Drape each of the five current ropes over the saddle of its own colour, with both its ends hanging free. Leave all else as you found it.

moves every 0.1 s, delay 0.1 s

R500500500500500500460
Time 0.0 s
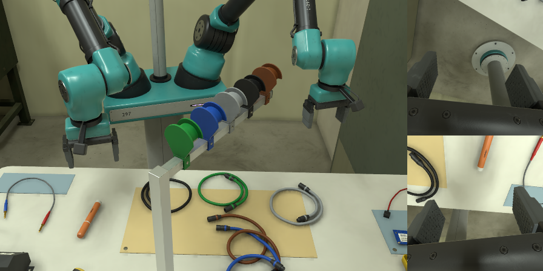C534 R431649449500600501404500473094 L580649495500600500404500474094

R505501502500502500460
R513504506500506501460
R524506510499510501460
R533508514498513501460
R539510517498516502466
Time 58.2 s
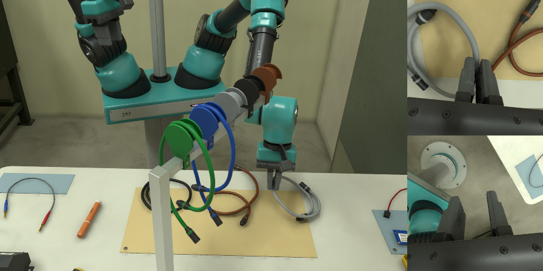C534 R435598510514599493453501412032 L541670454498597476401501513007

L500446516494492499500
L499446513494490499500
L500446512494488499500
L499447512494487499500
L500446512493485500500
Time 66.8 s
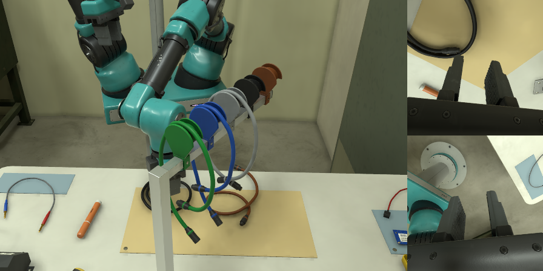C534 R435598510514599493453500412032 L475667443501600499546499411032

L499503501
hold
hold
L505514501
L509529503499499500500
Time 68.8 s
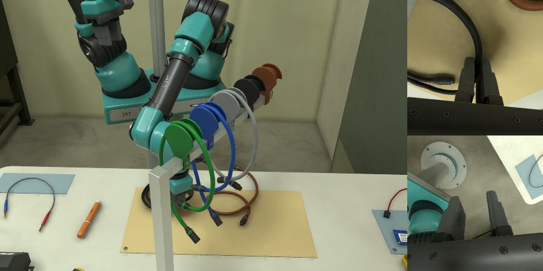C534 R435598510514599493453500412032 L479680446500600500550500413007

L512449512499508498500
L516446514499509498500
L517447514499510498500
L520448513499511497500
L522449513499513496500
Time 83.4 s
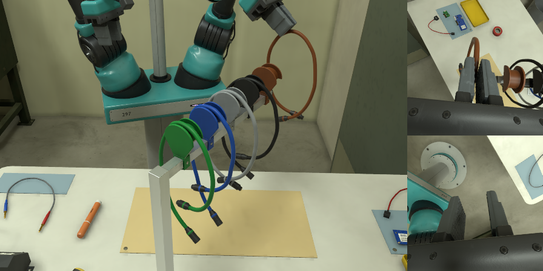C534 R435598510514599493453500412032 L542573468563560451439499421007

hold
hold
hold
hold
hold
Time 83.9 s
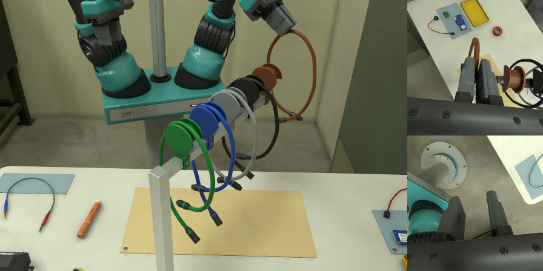C534 R435598510514599493453500412032 L542573468563560451439499421007

hold
hold
hold
hold
hold
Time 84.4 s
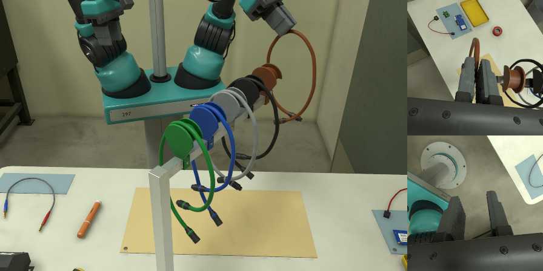C534 R435598510514599493453500412032 L542573468563560451439499421007

hold
hold
L494500494
L488501488
L482501481501499499500
L480500478
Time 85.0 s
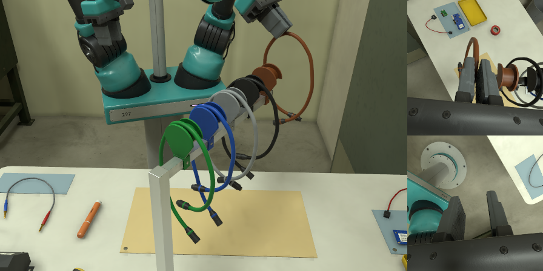C534 R435598510514599493453500412032 L539573464563560451439500421007

L481501477
L485500480
L486501482
L489501486
L491505490
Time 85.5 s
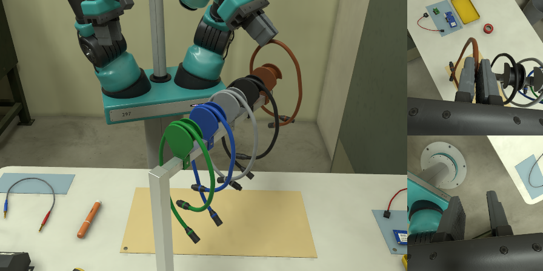C534 R435598510513599493453500412032 L529573453564560452439501420007

L493511494
L495514498
L497514501
L497514502
L498514502
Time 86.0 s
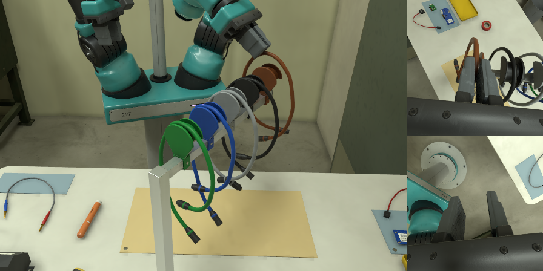C534 R435598510514599493453500412032 L526579451564560452439501420007

L498513501
L499510501
L499506501
L500502500500500500515
hold
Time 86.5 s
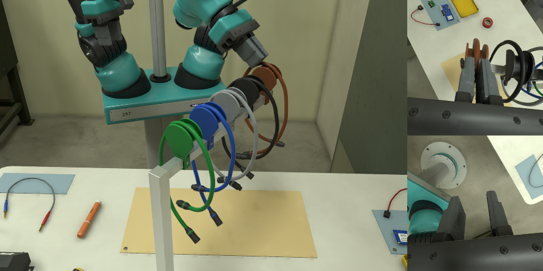C534 R435598510514599493453500412032 L526585452564560452439501421007

hold
hold
hold
hold
hold
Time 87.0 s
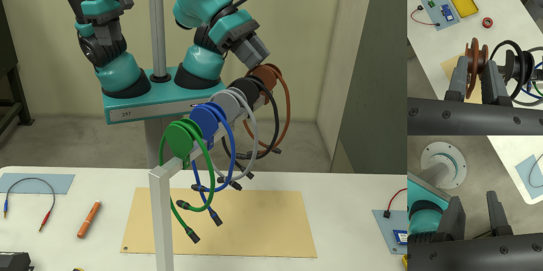C534 R435598510514599493453500412032 L526585452564560452439501421022

hold
hold
hold
hold
hold
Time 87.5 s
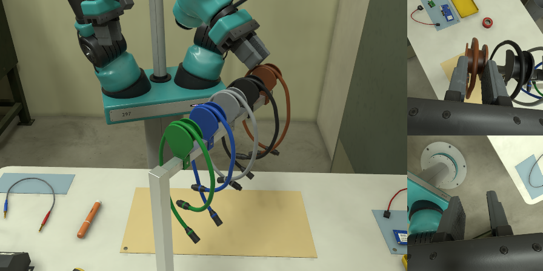C534 R435598510514599493453500412032 L526585452564560452439501421022

L496493503
L491486506
L485482514
L481482524500500500540
L479487535500500500540
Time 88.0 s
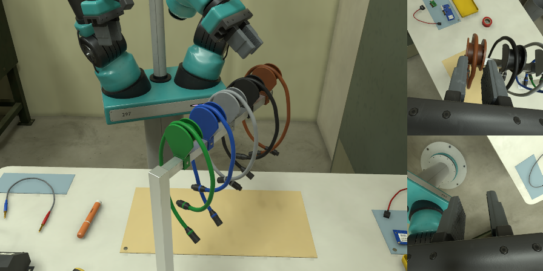C534 R435598510514599493453500412032 L521579457564560452439501421022

L479495542501500500540
L481500546501500500540
L483503546500500500540
L485505541500500500540
L488505534
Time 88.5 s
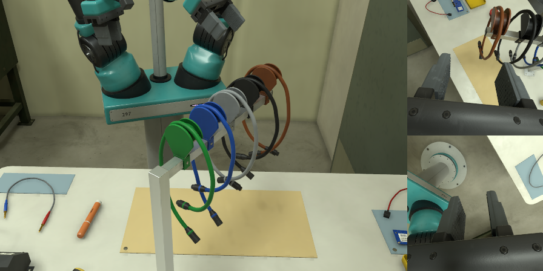C534 R435598510514599493453501412032 L511577480564559451439501421067

L491504525
L494503517
L497502508
hold
hold
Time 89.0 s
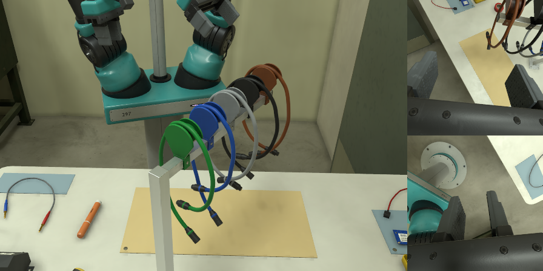C534 R435598510514599493453500412032 L507579490564560451439501421094

L500500500
hold
hold
hold
hold
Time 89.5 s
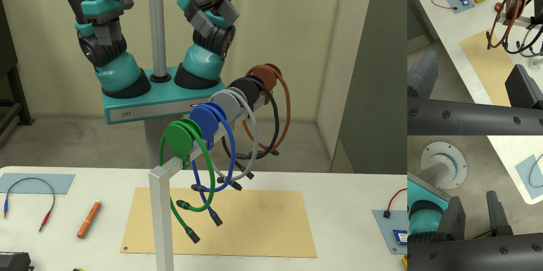C534 R435598510514599493453500412032 L507579490564560452439501421094

hold
hold
hold
hold
hold
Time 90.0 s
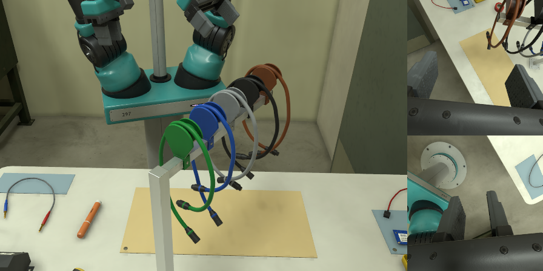C534 R435598510514599493453500412032 L507579490564560452439501421094

done
